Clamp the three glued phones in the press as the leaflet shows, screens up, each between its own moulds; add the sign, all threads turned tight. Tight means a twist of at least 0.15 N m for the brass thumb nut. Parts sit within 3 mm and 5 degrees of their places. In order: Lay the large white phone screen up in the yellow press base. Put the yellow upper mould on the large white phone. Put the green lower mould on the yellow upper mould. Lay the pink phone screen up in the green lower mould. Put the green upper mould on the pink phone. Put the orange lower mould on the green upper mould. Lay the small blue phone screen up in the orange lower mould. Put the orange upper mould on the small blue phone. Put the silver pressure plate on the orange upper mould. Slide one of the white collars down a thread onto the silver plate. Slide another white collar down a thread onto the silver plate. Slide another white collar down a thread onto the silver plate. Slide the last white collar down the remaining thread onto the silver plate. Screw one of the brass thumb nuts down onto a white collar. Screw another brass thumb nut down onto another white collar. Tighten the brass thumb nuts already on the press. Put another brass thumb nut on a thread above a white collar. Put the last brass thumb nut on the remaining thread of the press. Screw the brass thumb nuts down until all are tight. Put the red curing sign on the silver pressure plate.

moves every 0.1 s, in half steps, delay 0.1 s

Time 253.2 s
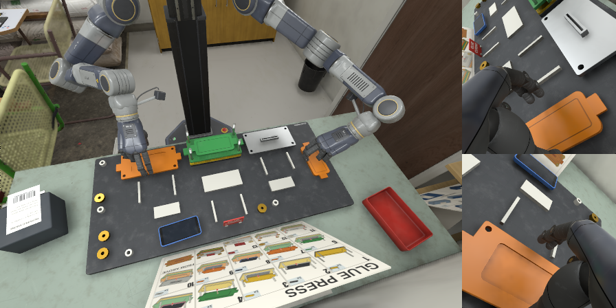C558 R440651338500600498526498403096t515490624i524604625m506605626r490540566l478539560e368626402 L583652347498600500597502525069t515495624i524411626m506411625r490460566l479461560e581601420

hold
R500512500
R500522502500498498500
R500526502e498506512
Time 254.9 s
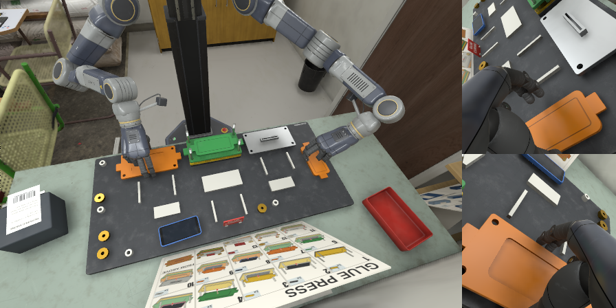C558 R440658338501600498527498404090t515493624i524599626m506598625r490540566l478539560e368628405 L583652347499600500597501525069t515495624i524411626m506411625r490460566l479461560e581601420

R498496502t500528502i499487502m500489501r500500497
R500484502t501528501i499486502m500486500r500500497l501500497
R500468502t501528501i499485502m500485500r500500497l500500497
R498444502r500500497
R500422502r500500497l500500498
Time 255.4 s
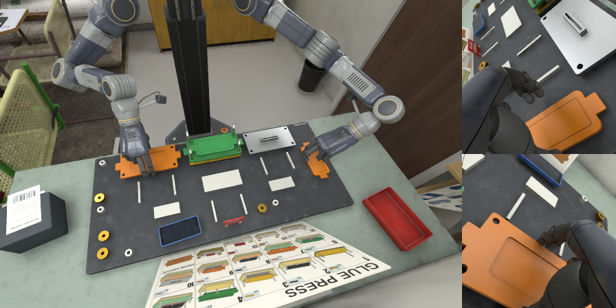C558 R440654338501600498526498404086t515497625i524598626m506598625r490540562l479539556e368627404 L583652347499600500597501525069t515495624i524411626m506411625r490460566l479461560e581601420

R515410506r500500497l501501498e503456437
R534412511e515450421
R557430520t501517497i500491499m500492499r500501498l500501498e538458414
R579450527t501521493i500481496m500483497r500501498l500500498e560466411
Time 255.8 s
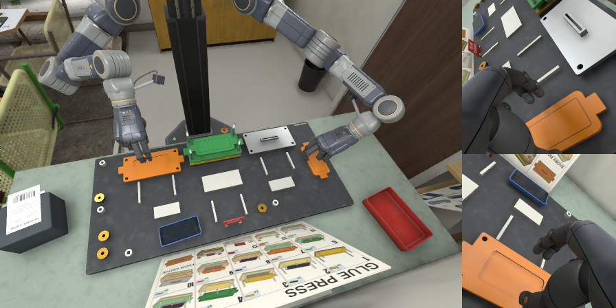C558 R444636339501600498526498404048t516521626i523584627m506584625r490540559l479540554e369618391 L583652347499600500597501525069t515495624i524411626m506411625r490460566l479461560e581601420

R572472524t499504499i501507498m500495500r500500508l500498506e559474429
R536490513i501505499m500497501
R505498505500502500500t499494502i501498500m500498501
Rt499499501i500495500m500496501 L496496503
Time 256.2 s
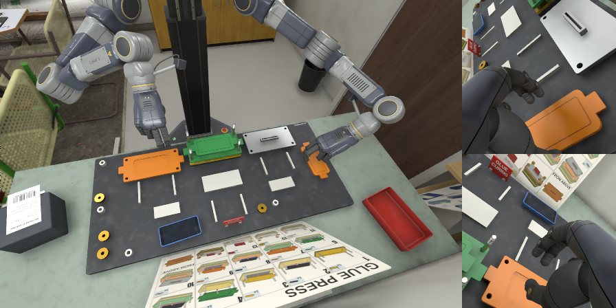C558 R457629344501600498526498404032t516532623i524582625m506575625r491540564l479539558e379613377 L583652347499600500597501525069t515495624i524411626m506411625r490460566l479461560e581601420

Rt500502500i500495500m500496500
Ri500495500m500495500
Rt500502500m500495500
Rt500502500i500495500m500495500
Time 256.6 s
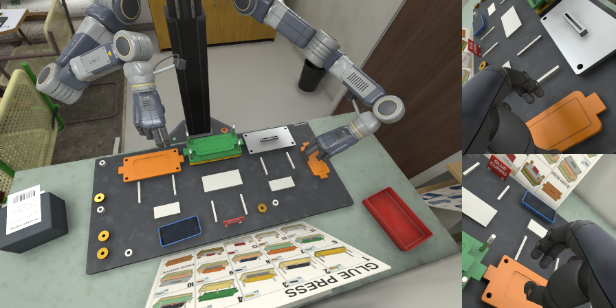C558 R457629344501600498526498403025t515531624i524574625m506570625r490540566l479539559e379613377 L583652347499600500597501525069t515495624i524411626m506411625r490460566l479461560e581601420

Rt500496500m500501500
R490508497t500484500i500507500m500511500
R479524491t500476500i500516500m500520500
R465546483t500472500i500523500m500524500
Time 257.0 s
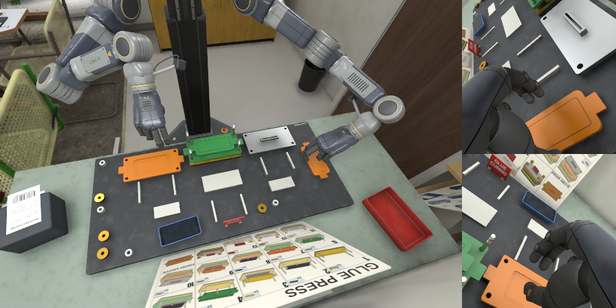C558 R456630344501600498526498403029t515527624i524571625m506570625r490540566l479539559e379614378 L583652347499600500597501525069t515495624i524411626m506411625r490460566l479461560e581601420

R454562476t500476501i500525500m500525500
R454566476t500483500i500519499m500519500e466530563
R459564480500498500500t500489499e472522556
R468552484
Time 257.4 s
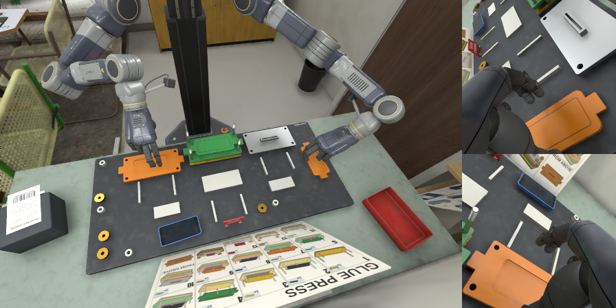C558 R448642338501600499526498403091t515495625i524602625m506601626r490540566l479539559e371621390 L583652347499600500597501525069t515495624i524411626m506411625r490460566l479461560e581601420

R478538489
R489520495
R496506501
hold
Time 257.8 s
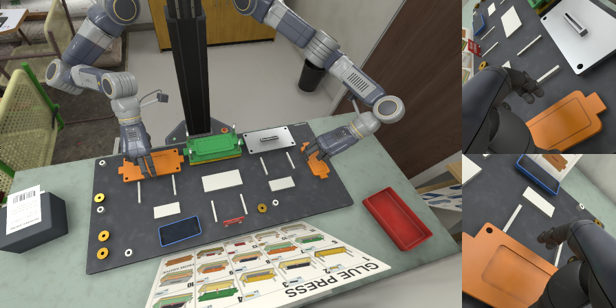C558 R443651336501600499527499404096t515490624i524605625m506604626r490540566l479539559e369624398 L583652347499600500597501525069t515495624i524411626m506411625r490460566l479461560e581601420

hold
hold
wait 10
R498512502
R498524502
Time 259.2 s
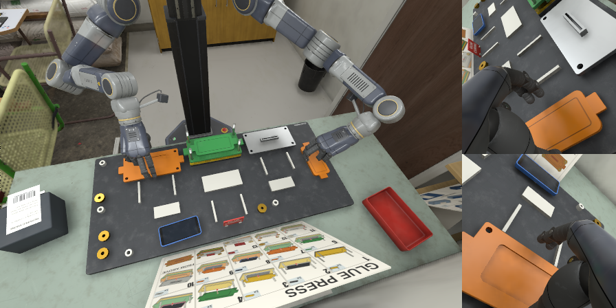C558 R443652336501600498527498404096t515490624i524605625m506604626r490540566l479539559e369624398 L583652347499600500597501525069t515495624i524411626m506411625r490460566l479461560e581601420

R500526502
R500524502498500500500
R498514502
hold
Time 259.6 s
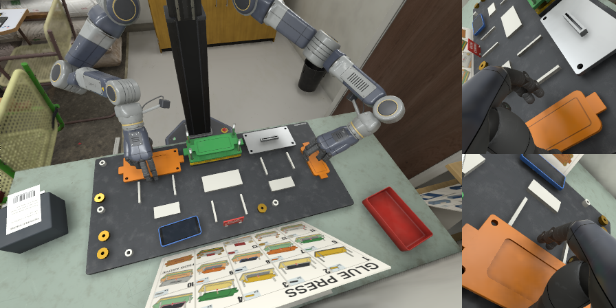C558 R443657336500600498527498404096t515490624i524605625m506604626r490540566l479539559e369627401 L583652347499600500597501525069t515495624i524411626m506411625r490460566l479461560e581601420

hold
R500500502t500507501i500496501m500497500
R500502502i500495501m500496500
Rt500506500i500496500m500496500
R498500502t499500500i500504499m500496500
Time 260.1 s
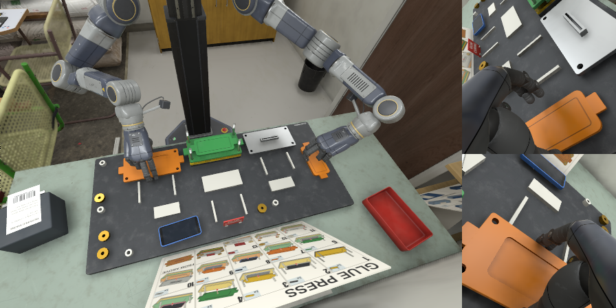C558 R443658336501600498527498404092t515494624i524600626m506602626r490540566l479539559e369627401 L583652347499600500597501525069t515495624i524411626m506411625r490460566l479461560e581601420

Rm500496500
Rt500500501m500496500
Rt500507501i499500500m500498500
R498496502t501518502i499494502m500494500r500500498l500501498
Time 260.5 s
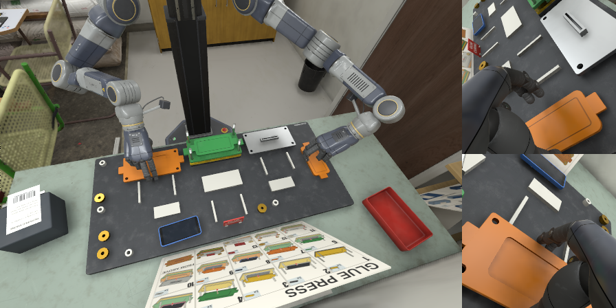C558 R443658336501600498527498404093t515493624i524603625m506598625r490540566l479539559e369627401 L583652347499600500597501525069t515495624i524411626m506411625r490460566l479461560e581601420

R498486502t501528502i499489503m500489500r500500497l501500497
R500470502t500527501i500488503m500484500l501500497e497482480
R500444502m500483500r500500497l501500497
R500422502r500500497
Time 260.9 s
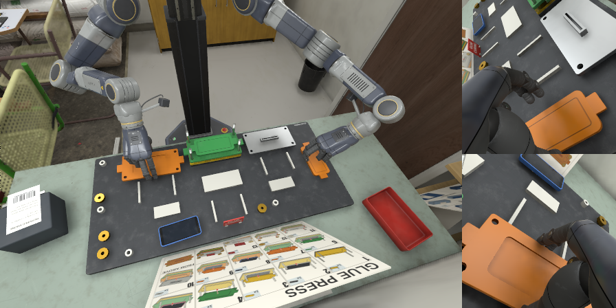C558 R443655336501600498527498404087t515498625i523601626m506599625r490540564l479539557e369625400 L583652347499600500597501525069t515495624i524411626m506411625r490460566l479461560e581601420

R513412506l500500498
R530412514r500500497l500500498e518454429
R554428523e535454420
R573448530500502500500e557464419
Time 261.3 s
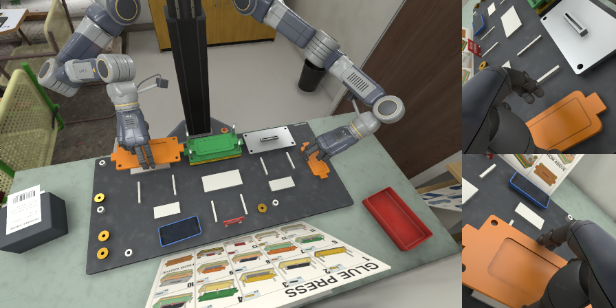C558 R446637337501600498527498404087t515498625i524600626m507599625r491540560l479539554e370617388 L583652347499600500597501525069t515495624i524411626m506411625r490460566l479461560e581601420

R586468536r499501498l500501499e574474423
R592482538e585480432
R592496538500502500500e591486443
R590506538r500501498l500501499e593490455
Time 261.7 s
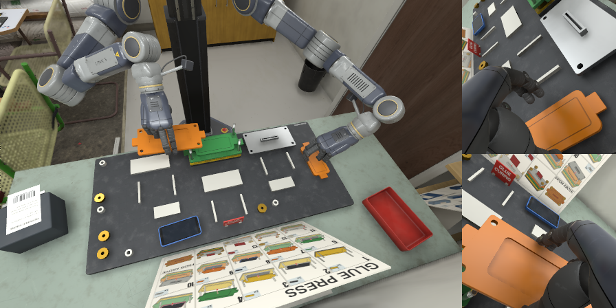C558 R464629344500600498526498403087t515498625i524600626m507599625r490541558l479540552e386611372 L583652347499600500597501525069t515495624i524411626m506411625r490460566l479461560e581601420

R584512535e586496468
R575516530e578500479
R554520523e555506490
R532518516i499490502r500502499l500501500e534506497
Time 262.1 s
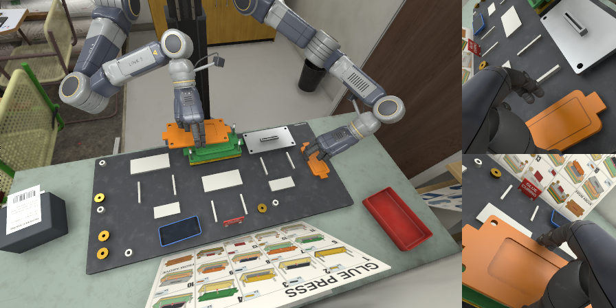C558 R483631352500600498525498403087t515498625i524600626m507599625r490542556l478541551e405610364 L583652347499600500597501525069t515495624i524411626m506411625r490460566l479461560e581601420

R515510508e514502498
hold
hold
hold
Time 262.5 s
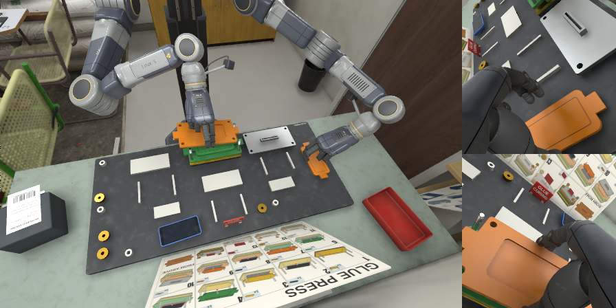C558 R488634354500600498525498403087t515497625i523599626m507598626r490543556l478542551e409610363 L583652347499600500597501525069t515495624i524411626m506411625r490460566l479461560e581601420

hold
R496498503
hold
R496498501
R496498501
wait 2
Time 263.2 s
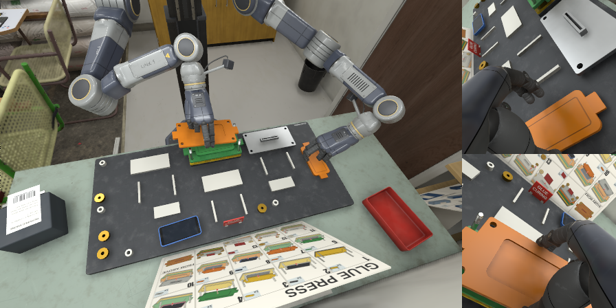C558 R488634353500600498525498403087t515496625i523599626m506598626r490543556l478542551e409610364 L583652347499600500597501525069t515495624i524411626m506411625r490460566l479461560e581601420

R508500501499500492500
R518500501500500484500
R520502501500500484500
R516504500498500486500
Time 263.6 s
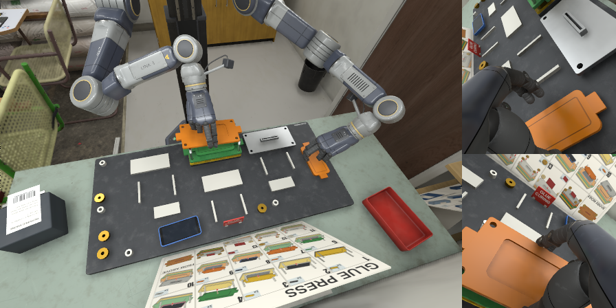C558 R491635353508600498525496403087t515496625i523599626m506598626r490543556l478542551e409612365 L583652347499600500597501525069t515495624i524411626m506411625r490460566l479461560e581601420

R508508501
R500510502
R498510502
R498508502
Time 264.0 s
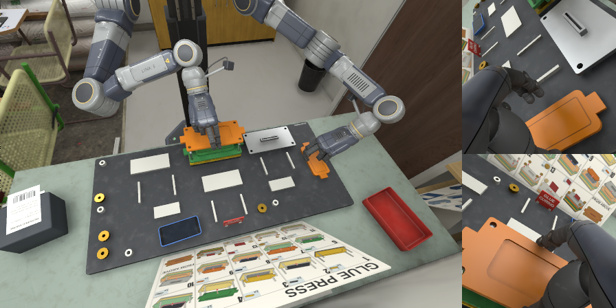C558 R493637353512599497524494403087t515496625i523599626m506598626r490543556l478542551e408615366 L583652347499600500597501525069t515495624i524411626m506411625r490460566l479461560e581601420

R498504502
hold
hold
R498520500500500498500
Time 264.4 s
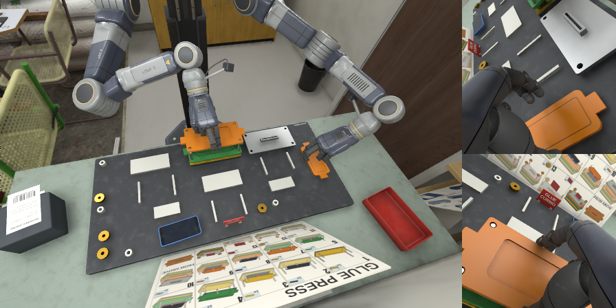C558 R493638353512599497525494403087t514496625i523599626m506598626r490543556l478542551e408616367 L583652347499600500597501525069t515495624i524411626m506411625r490460566l479461560e581601420

R498540500e484518514
R496544503e486516514
R496540503t502528501i499493502m500486500e490514512
R496534503
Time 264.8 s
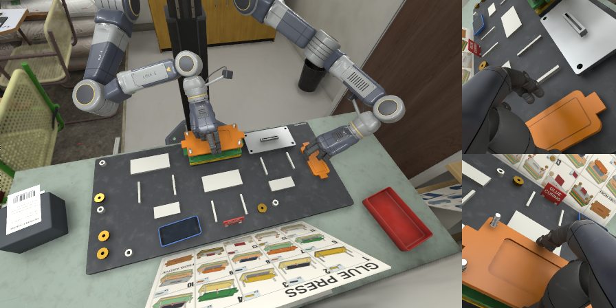C558 R493645353513599497525494403087t514497625i523599626m506598626r490543556l478542551e405618369 L583652347499600500597501525069t515495624i524411626m506411625r490460566l479461560e581601420

R498516500
hold
hold
hold
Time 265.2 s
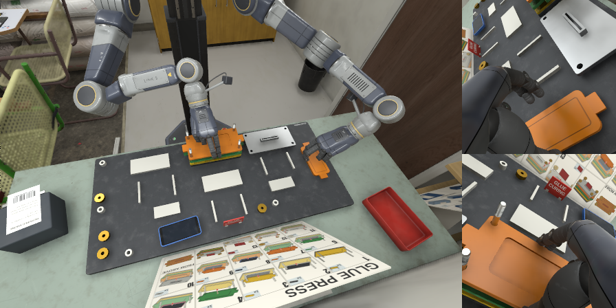C558 R493649353513599497525494403087t515498625i523600626m507599626r490543556l478542551e404620370 L583652347499600500597501525069t515495624i524411626m506411625r490460566l479461560e581601420

R498502502494500499500
R497502505490500499500
R497502505488500500500t501525501i500490502m499484499
R499502504490500499500
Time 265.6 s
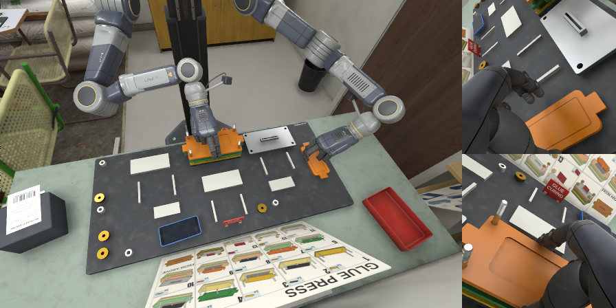C558 R493649353513599492525489404087t515498625i523600626m506599626r490543556l478542551e404621371 L583652347499600500597501525069t515495624i524411626m506411625r490460566l479461560e581601420

hold
hold
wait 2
Rt500519501i500493502m500488500
Rt500506501i500498501m500496500
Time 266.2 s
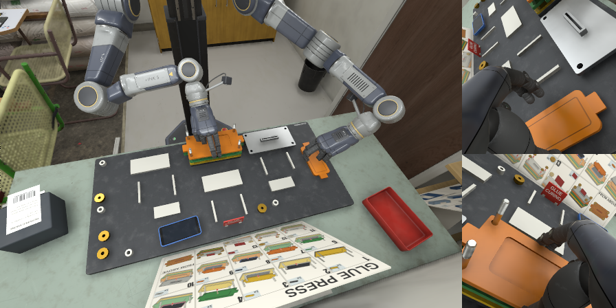C558 R493650354513599489525486404087t515498625i523601626m506599626r490543556l478542551e404621371 L583652347499600500597501525069t515495624i524411626m506411625r490460566l479461560e581601420

Rt500499500i500501500m500501500
Rt500498500i500502499m500502500
Rt500498500m500503500
hold
R496500503
Ri500503499
Ri500504499
R498500502
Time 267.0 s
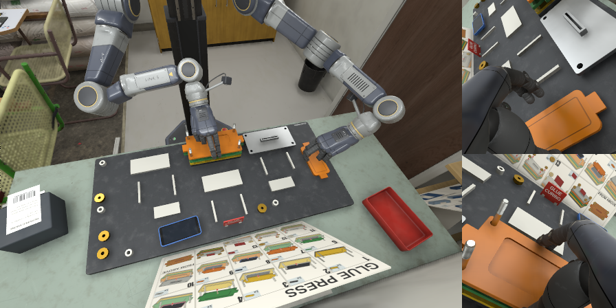C558 R493650353513598489525486404093t515493624i523601626m506602626r490543556l478542551e404621371 L583652347499600500597501525069t515495624i524411626m506411625r490460566l479461560e581601420

Ri500503499
Rt500498500i500501500m500501500r500499502l500499501
Rt500497500i500499501r500498506l501498505
R498494500t500504500i500496501m500497500r500497510l501497508
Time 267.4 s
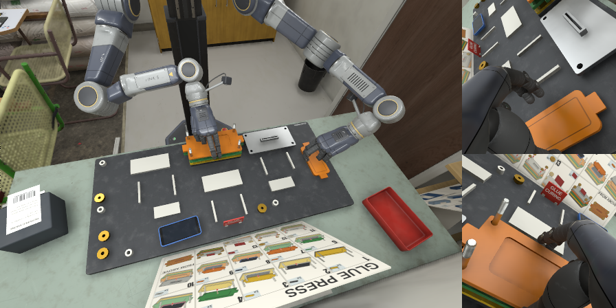C558 R493650354513598489525486404095t515493624i523604625m506603626r490543556l478542551e404621371 L583652347499600500597501525069t515495624i524411626m506411625r490460566l479461560e581601420

R495470497t500512500i500488500m500489499
R494444487500500502500t500512500m500489500
R489432461503500504500t500498500i500507498m500488500e502460473
R481432436503500504500t500508501i500502500m500496500e488452473
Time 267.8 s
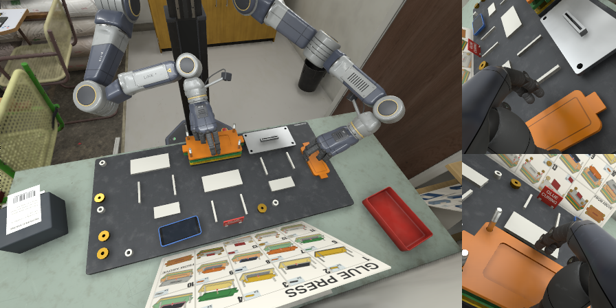C558 R492644352513599489525486404078t515499624i523592626m506594625r490540566l479539559e405619369 L583652347499600500597501525069t515495624i524411626m506411625r490460566l479461560e581601420

R473446419503500504500t500512500i500495500m500495499r500500498l500501498e479458483
R469462409503500504500t500501500i500498500m500497500r499500500l500501500e477470491
R469476405503500504500t500501499i500495499r500500501l500500501e477472493
R470486403503500504500t500500499r500500501
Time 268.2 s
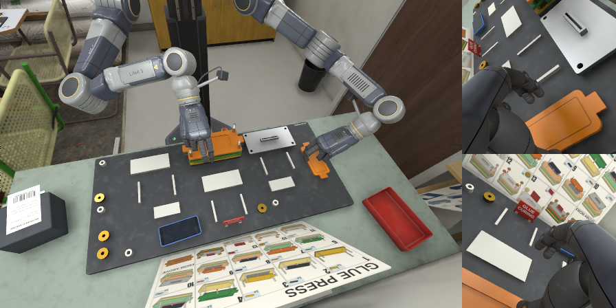C558 R488632335509599492525489404067t515507625i523593626m506587625r490540565l479539558e401610365 L583652347499600500597501525069t515495624i524411626m506411625r490460566l479461560e581601420

R470494401503500504500i500492499
R468502401503500504500t500502500
R468512403503500504500e499484494
R471520405503500504500e507486493
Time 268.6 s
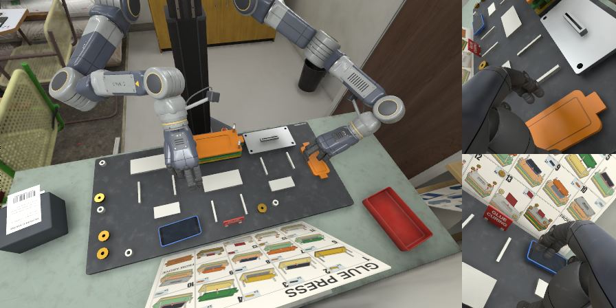C558 R481631313506600495526493404064t515507624i523587625m506586625r490540566l479539560e399606364 L583652347499600500597501525069t515495624i524411626m506411625r490460566l479461560e581601420

R471530407501500504500e515490492
R474542413501498504500
R478554428501498504500
R482560446500500502500
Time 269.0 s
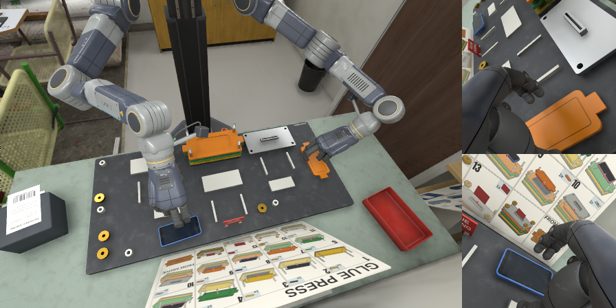C558 R475638292503600497527497404063t515508624i523586625m506586625r490540566l479539560e402603362 L583652347499600500597501525069t515495624i524411626m506411625r490460566l479461560e581601420

R490556469500500502500
R496546488500500502500
R498526498
hold
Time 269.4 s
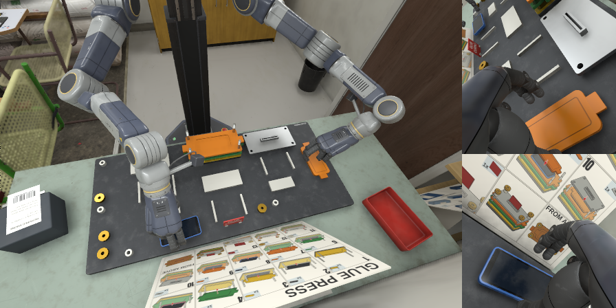C558 R473649283501600499527499404063t515508624i523586625m506586625r490540566l479539560e406606362 L583652347499600500597501525069t515495624i524411626m506411625r490460566l479461560e581601420

hold
hold
R500510502500496500500
R502522502500492500500
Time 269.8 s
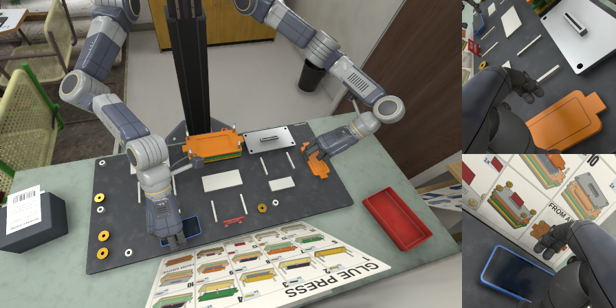C558 R473650283501600498527498404063t515508624i523586625m506586625r490540566l479539560e406606362 L583652347499600500597501525069t515495624i524411626m506411625r490460566l479461560e581601420

R502526500498490500500
R500524500498492500500e502504502
R498514502500496500500
hold
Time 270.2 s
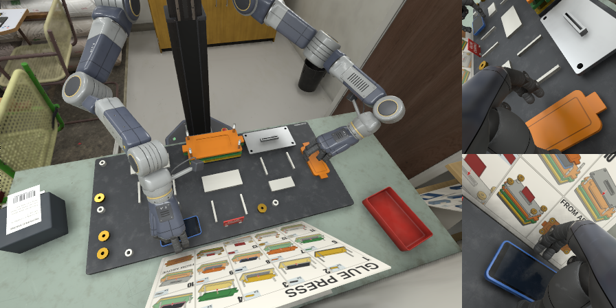C558 R473656283500600498533498406063t515508624i523586625m506586625r490540566l479539560e406608363 L583652347499600500597501525069t515495624i524411626m506411625r490460566l479461560e581601420

hold
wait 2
R500498502
hold
hold
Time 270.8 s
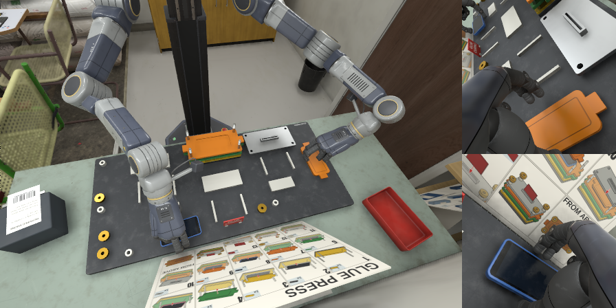C558 R473656283500600498534498406063t515508624i523586625m506586625r490540566l479539560e406608363 L583652347499600500597501525069t515495624i524411626m506411625r490460566l479461560e581601420

hold
R498500502t500505500i500494500m500495500
hold
Rt500505500i500494500m500495500
R498500502t500504500i500495500m500495500
Rt500499500i500499501m500495500
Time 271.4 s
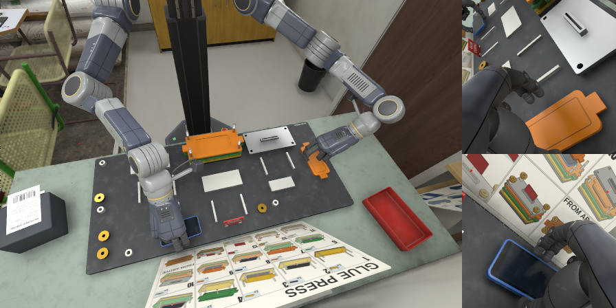C558 R473657283500600498534498406053t515512624i523580625m506580625r490540566l479539560e406608363 L583652347499600500597501525069t515495624i524411626m506411625r490460566l479461560e581601420

Rt500502500m500499500
Rt500508499i500497500m500498499r500500498l500500498
R498498502t501513499i500495499m500497499r500500497l501500497
R498486502i500495499m500496499r500500497
R501472508t501513499i500493499m500494499r500500497l501501497
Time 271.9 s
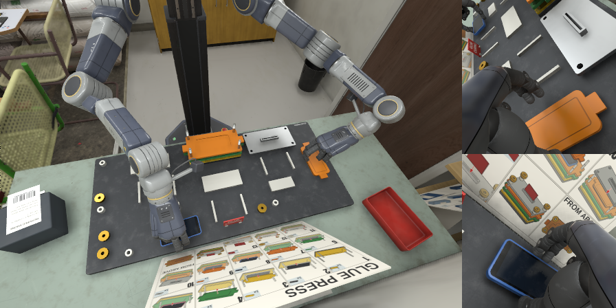C558 R473656283500600498534498406051t515513624i524579625m506579625r490540564l479539557e406608363 L583652347499600500597501525069t515495624i524411626m506411625r490460566l479461560e581601420

R506460529t500512499r500500497
R514454555500502500500r500500497l501501498
R518454574r500500497l500500498
R522454584500502500500e484496502
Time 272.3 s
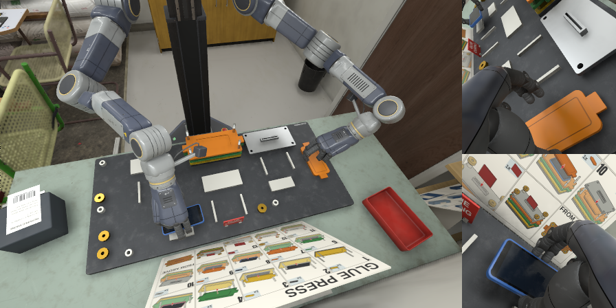C558 R476648291500600498533498406050t515513624i524579625m506579625r490540560l479540554e403607363 L583652347499600500597501525069t515495624i524411626m506411625r490460566l479461560e581601420

R524456587502504500500t501512499m500494499r500501497l500500498e490492499
R527458589502504500500e498494498
R525462591e504496497
R525464591500502502500r500501499l500501499e509496495
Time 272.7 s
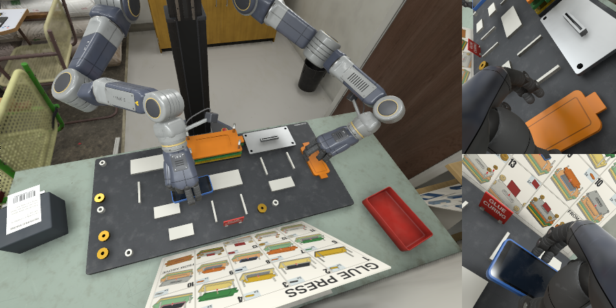C558 R481639310501600498531498405050t515513624i524579625m506579625r490541557l479540552e400607364 L583652347499600500597501525069t515495624i524411626m506411625r490460566l479461560e581601420

R525468593500504500500e517496494
R527472595502504500500e525496492
R527476595r499501499l500501499e531496492
R527484595502502502500e537498491
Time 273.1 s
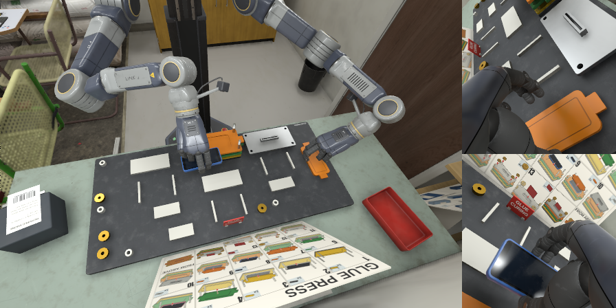C558 R487632331501600498528497404050t515513624i524579625m506579625r490542557l478541551e403606363 L583652347499600500597501525069t515495624i524411626m506411625r490460566l479461560e581601420

R527500595502504502500e542504494
R524516587500504500500e540514500
R517538564500502500500e525524507
R509554537e510530513
